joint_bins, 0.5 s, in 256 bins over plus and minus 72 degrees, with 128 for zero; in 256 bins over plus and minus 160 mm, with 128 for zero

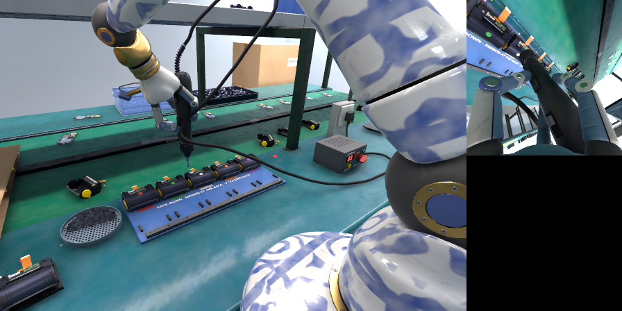R joints -7 36 11 83 -44 71 107, 599 -9 197, 11 -56 -82, 28 -78 56, 36, tips 0 -32 145, 18 13 148, -22 11 148. Torso joints 479. Base. Camera 41 283 399, 69 -57 -44, -63 -78 3

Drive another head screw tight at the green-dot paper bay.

126 110 128 156 129 121 137 38 128 128 128 128 128 128 128 128 128 128 128 128 128
